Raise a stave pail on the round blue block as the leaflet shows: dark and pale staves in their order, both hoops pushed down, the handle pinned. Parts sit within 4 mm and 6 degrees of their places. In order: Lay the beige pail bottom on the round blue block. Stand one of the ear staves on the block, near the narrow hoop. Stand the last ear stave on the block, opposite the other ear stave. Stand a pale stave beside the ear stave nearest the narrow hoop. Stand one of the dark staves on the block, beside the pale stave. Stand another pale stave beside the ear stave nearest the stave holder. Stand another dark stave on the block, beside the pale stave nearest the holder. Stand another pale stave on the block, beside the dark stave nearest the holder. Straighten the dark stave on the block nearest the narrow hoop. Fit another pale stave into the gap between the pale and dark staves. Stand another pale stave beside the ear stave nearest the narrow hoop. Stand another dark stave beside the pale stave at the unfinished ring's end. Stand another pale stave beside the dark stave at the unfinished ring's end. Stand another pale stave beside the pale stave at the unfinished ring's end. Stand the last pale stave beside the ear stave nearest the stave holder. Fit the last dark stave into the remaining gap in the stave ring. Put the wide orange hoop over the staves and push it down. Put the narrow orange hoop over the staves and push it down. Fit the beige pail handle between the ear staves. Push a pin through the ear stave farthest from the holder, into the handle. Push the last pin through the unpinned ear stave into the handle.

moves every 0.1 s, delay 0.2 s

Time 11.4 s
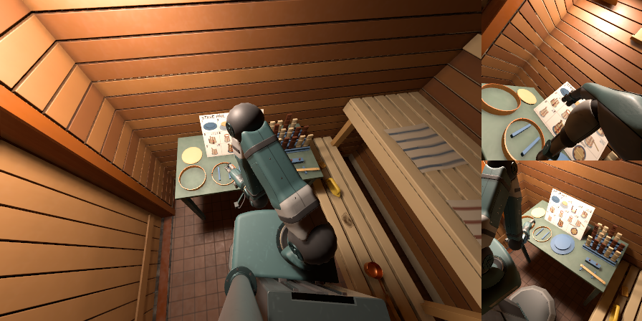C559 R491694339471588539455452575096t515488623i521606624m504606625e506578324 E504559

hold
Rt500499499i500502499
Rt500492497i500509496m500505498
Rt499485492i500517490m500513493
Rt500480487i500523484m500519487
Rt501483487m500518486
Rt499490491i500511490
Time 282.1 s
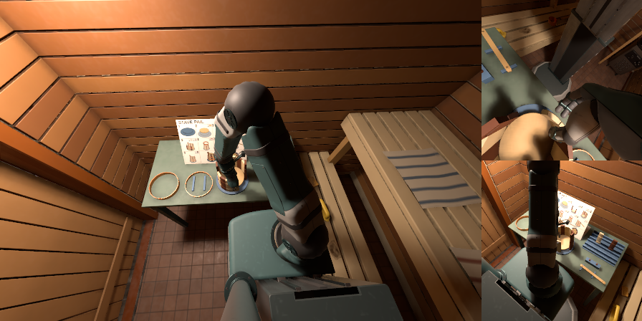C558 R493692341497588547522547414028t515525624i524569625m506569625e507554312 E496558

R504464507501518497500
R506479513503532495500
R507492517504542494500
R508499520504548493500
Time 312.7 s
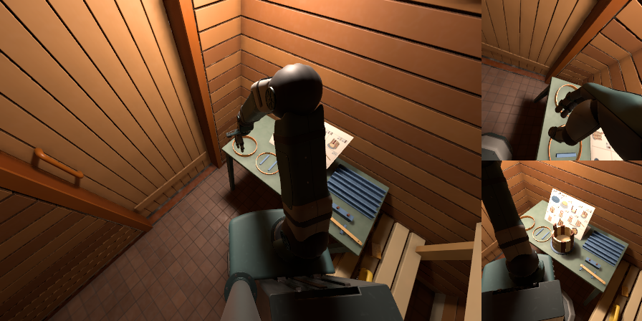C558 R502673377512593464470537588029t515525624i524569625m506569626e529547315 E496558

B506501527
B504501518
R501500501 B502501508
hold
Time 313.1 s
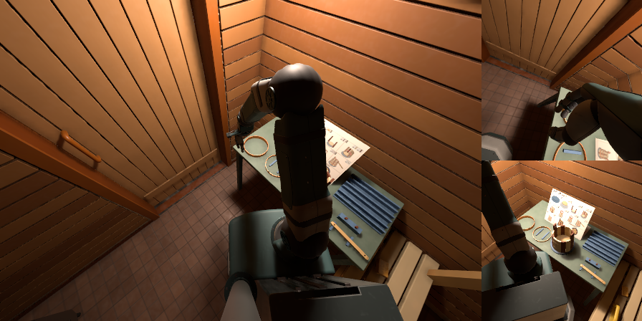C558 R503673377512593465470537588029t515525624i524569625m506569626e528547315 E496558

hold
hold
B500500500
E489500
E464499
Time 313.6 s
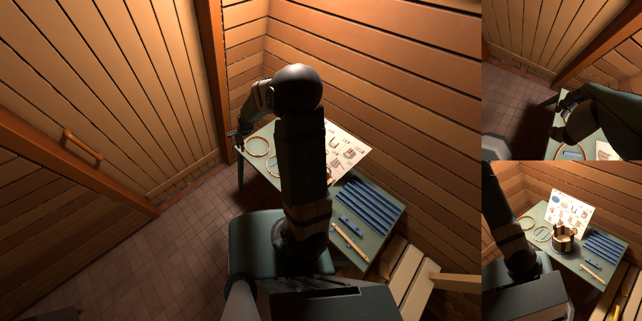C558 R503673377512593465470537588029t515525624i524569625m506569626e527548315 E496558

E430498
E399496
E377496
E370495
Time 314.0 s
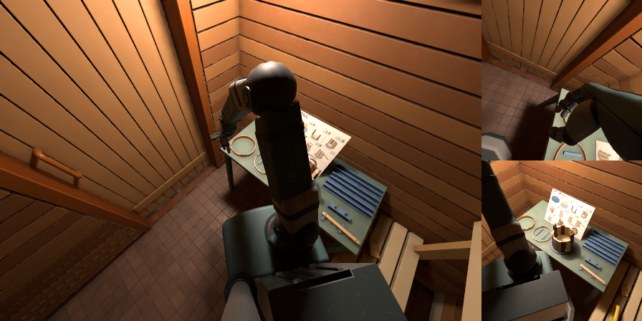C558 R476673374518593467455537581029t515525624i524569625m506569626e512548318 E486558

E378496
E400496
E434498
hold
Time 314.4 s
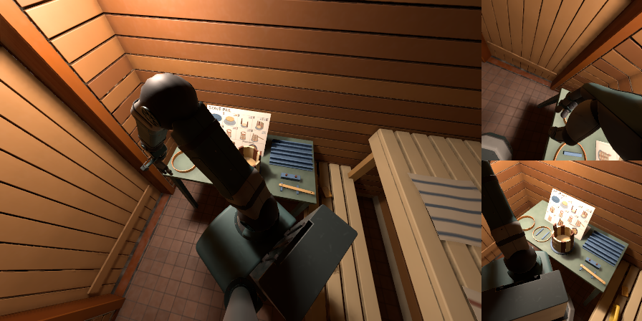C556 R406673339532593481420537546029t515525624i524569625m506569626e466548310 E455556

hold
hold
hold
hold
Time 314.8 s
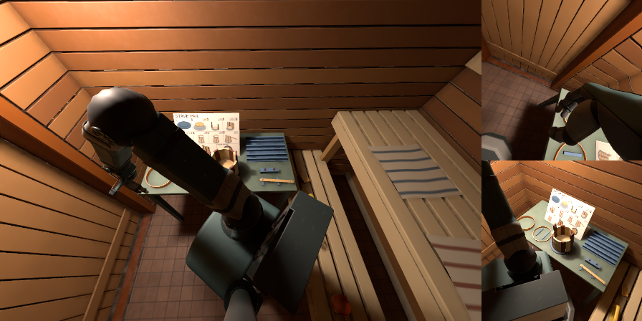C556 R390673321535593487413537532029t515525624i524569625m506569626e453548302 E445556

hold
R497500507500501501500t500499500i500501500m500501500
R492500515501503502500
R485500528501505503500
R479500540502506505500
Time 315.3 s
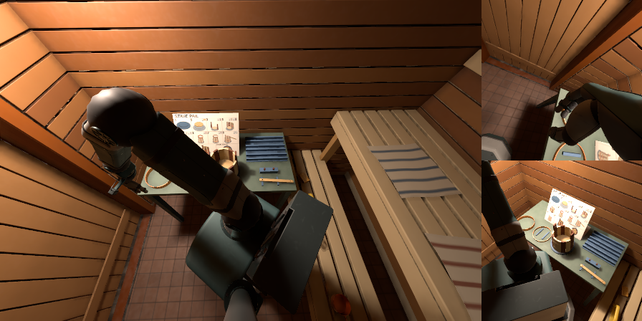C556 R388673324534593487413536534030t515525624i524570626m506570626e452549303 E445556

R476500546503506506500
R474500550503507507500
R473499552504507507500
R474500552504506507500
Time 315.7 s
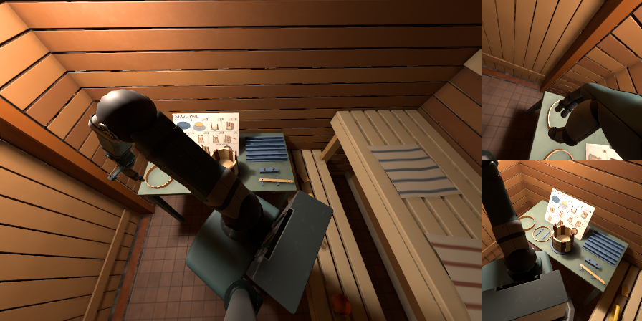C556 R378673340526596487414529542031t515524624i524570626m506570626e449553309 E445556

R474504551504505506500
R474509550504505506500
R475517548504505506500
R477526545504504506500
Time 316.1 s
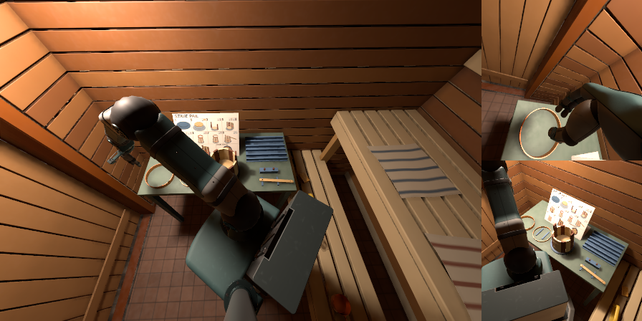C556 R366674362517598490416519551031t515524624i524570626m506570626e444563318 E445556

R480536539504503506500
R484545532503503505500
R488552523503502504500
R493556514
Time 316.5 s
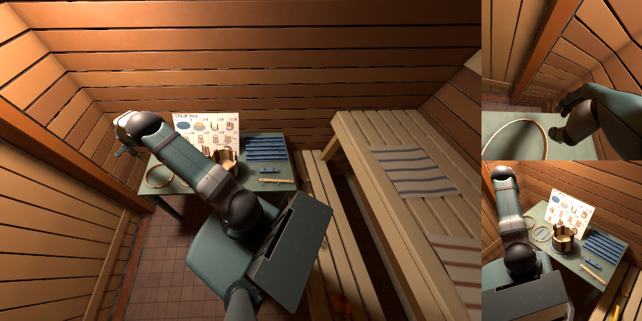C556 R355687380509599494418511557031t515524624i524570626m506570626e438581328 E445556

R497555507
R499550503
R500537501
R500524500
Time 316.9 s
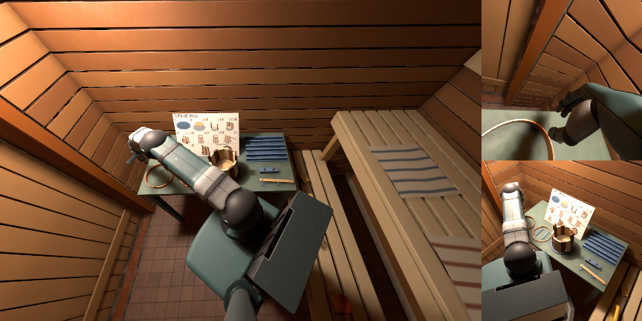C556 R353711386507600495419508558031t515524624i524570626m506570626e434603333 E445556

R500511500
hold
hold
hold
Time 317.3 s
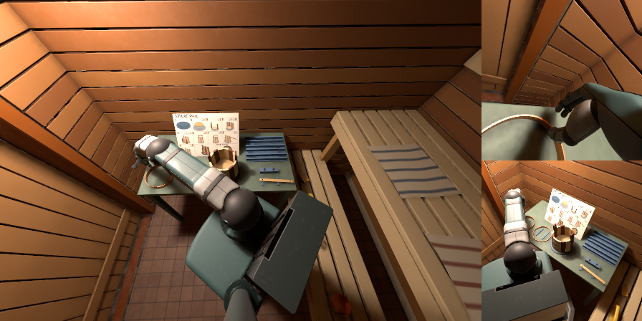C556 R352719386506600496419507558031t515524624i524570626m506570626e433614333 E445556

hold
R500506500t501502500i500498500m500498499
R499513500t501510498i499494499m500494498
R499519500t501503500i500498500m500498500
R499521500t501511498i500494499m500494499
R500520499t500500501i500499500m501500500
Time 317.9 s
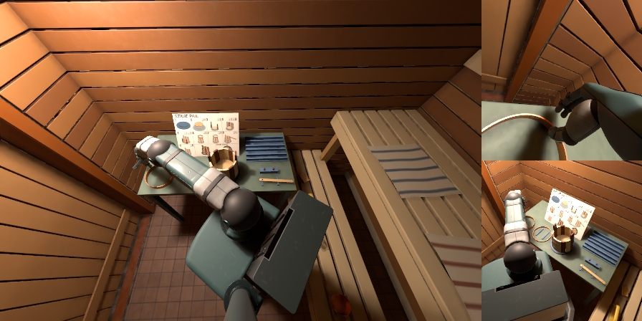C556 R352722386506600496419507558026t515527624i524568625m506568625e433617333 E445556

R500515499t500508498i500495499m500496499
R500507500t499494502i500502501m500502501
hold
hold
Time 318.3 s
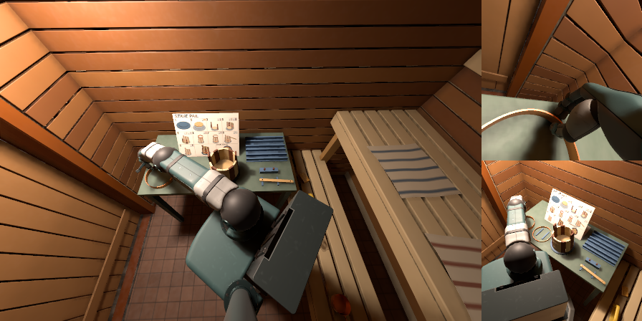C556 R352730386506600496419507558016t516533623i523564625m506564624e434626333 E445556

Rt500504500i500495500m500496500
Rt500507500
Ri500494500m500495500
R500500500t500505500i500494500m500495500
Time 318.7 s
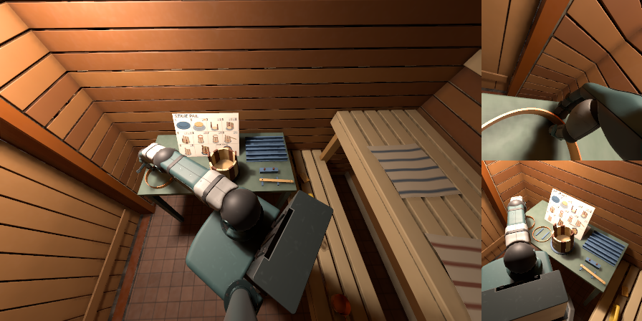C556 R352731386506600496419507558022t515529625i524565626m506565625e434626333 E445556

Rt500505500i500494500m500495500
Rt500505500i500494500m500495500
Rt500505500i500493500m500495500
Rt500505499m500495500
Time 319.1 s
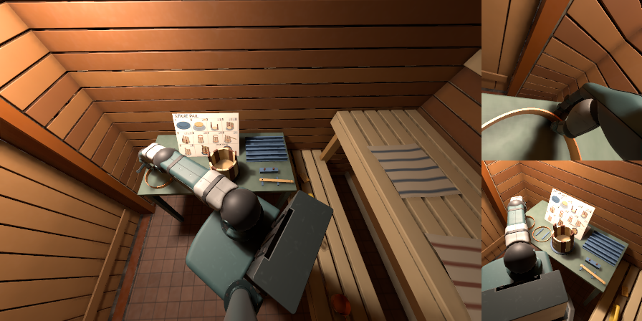C556 R352731386506600496419507558006t515536625i524557626m506559625e434627333 E445556

Rt500503500i500499499m500495500
Rt501507498i499495498m500498499
Rt502517493i498491496m500495496
Rt503526488i496486495m499491494
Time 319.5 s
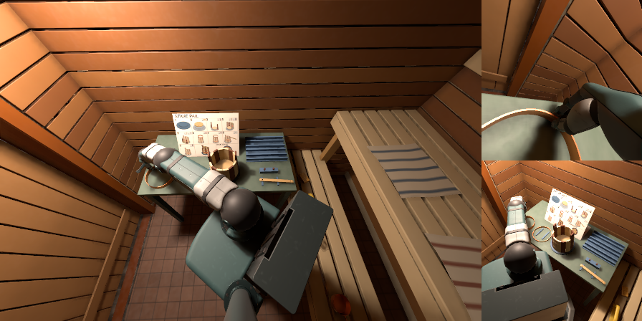C556 R352731386506600496419507558000t515539625i524553626m506554626e434627333 E445556

Rt503527487i496485494m499489494
R500498500t503526488
R500492500
R500483501i494487494
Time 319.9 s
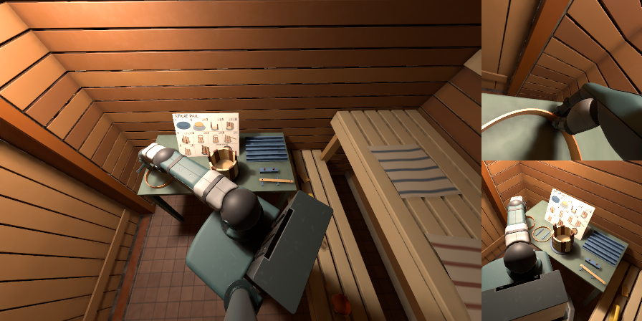C556 R352731386506600496419507558000t515542624i524552626m506553625e434627333 E445556

R500475500
R500468500
R500457500
R500447500
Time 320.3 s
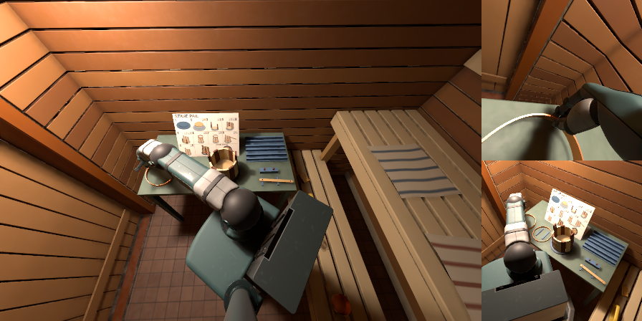C556 R352724386506600496419507558000t514541624i524551626m507554625e434619333 E445556

R500440500
R501437500
R505436501
R512438502499501499500
